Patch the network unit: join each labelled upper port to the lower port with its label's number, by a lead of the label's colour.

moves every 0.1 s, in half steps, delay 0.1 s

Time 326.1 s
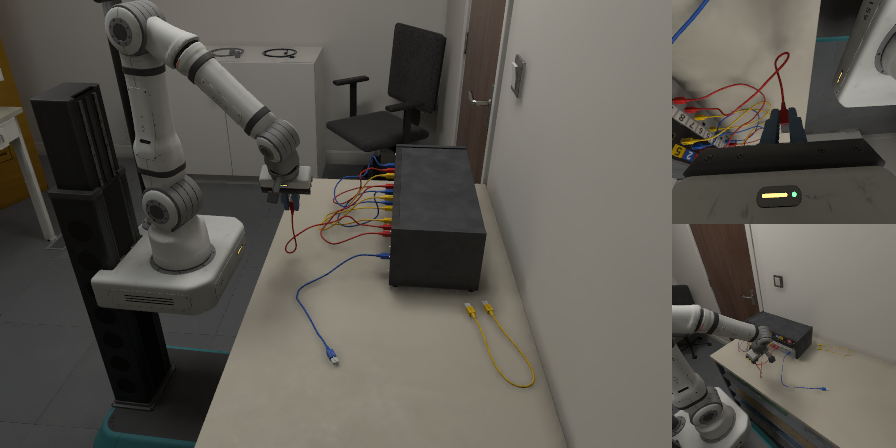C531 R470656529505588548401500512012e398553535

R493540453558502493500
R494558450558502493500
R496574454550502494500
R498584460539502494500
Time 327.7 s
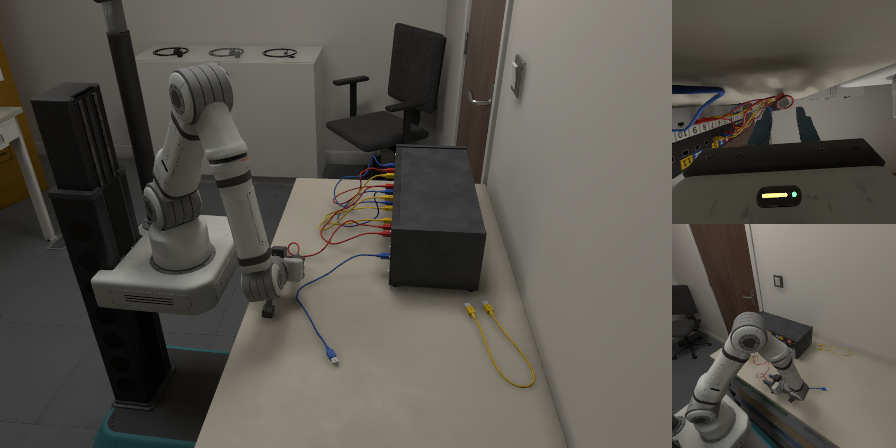C531 R468680512513538592401500514034e437573488

R498496496
R497474484
R496454469498500501500
R496452469494500500500
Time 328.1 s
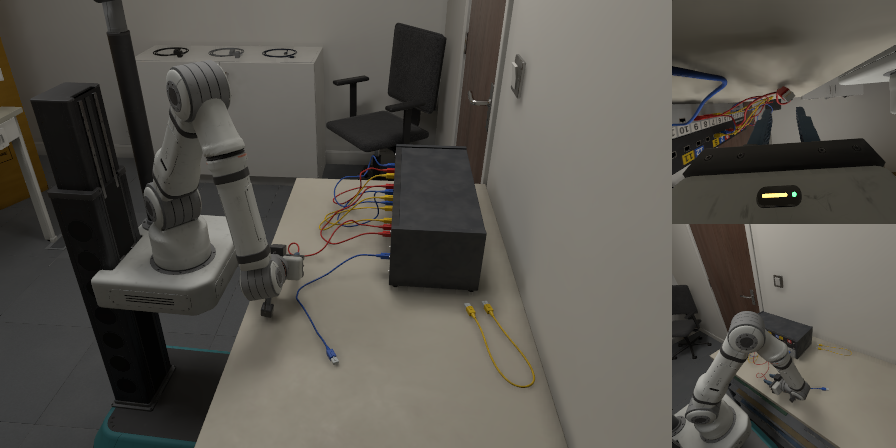C531 R468677510513538592401499514034e435572489

R498464479486502502500
R502478495467504505500
R502488506449504508500
R502494510439504510500
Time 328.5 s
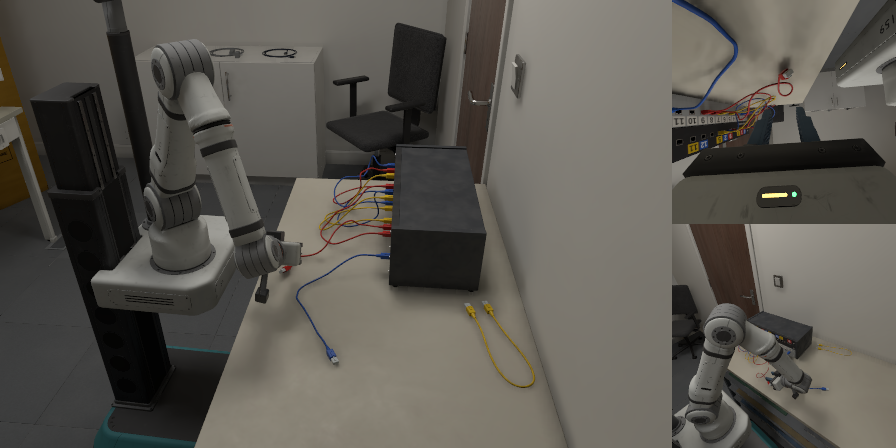C531 R468670506513554583401499516034e427564498

R502498510436506512496
R502500510436506512500
R499500509438504513500
R499502507445502513500
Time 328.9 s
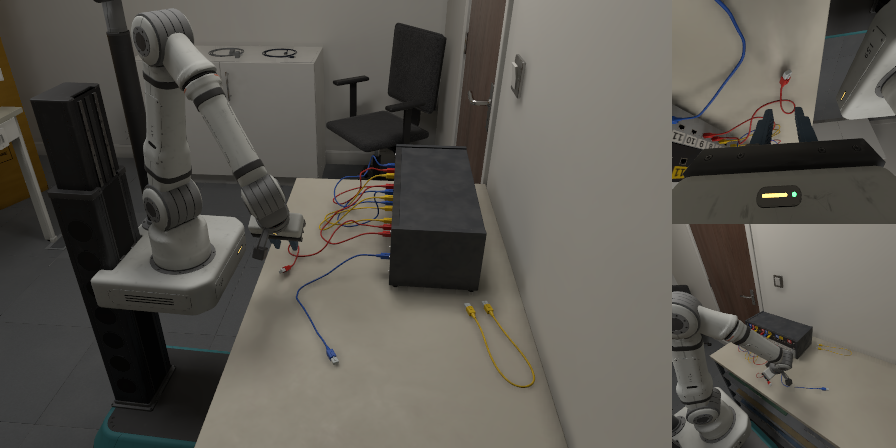C531 R468670508509587549402499520030e414555521

R500502506448502511500
R500502504450500510500
R500500504454500509500
R500500504458500509500
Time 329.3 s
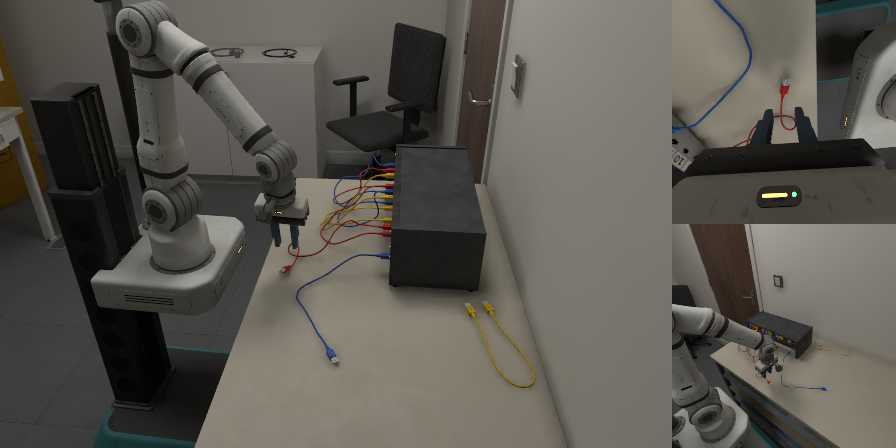C531 R468670510502599512402499520030e403553532

R497502503460500508500
R497504503462500507500
R499504503466498508500
R501506502470498506500
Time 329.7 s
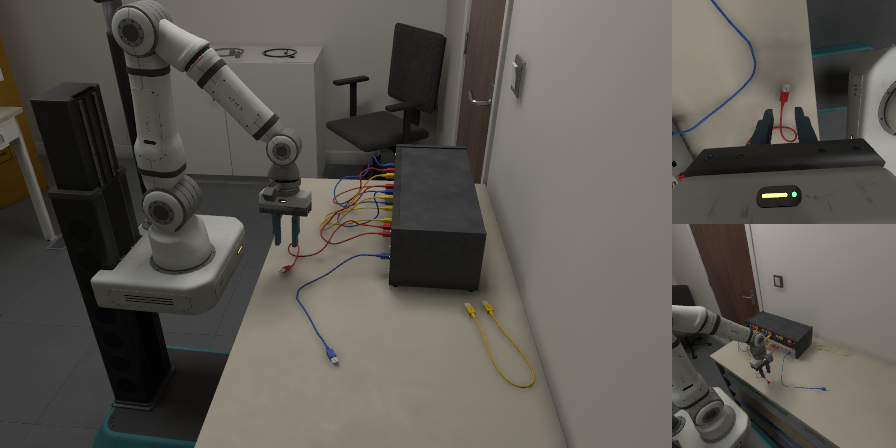C531 R468671511496598483402500520030e400553534

R501510502476498504500
R498508501486500502500
hold
hold
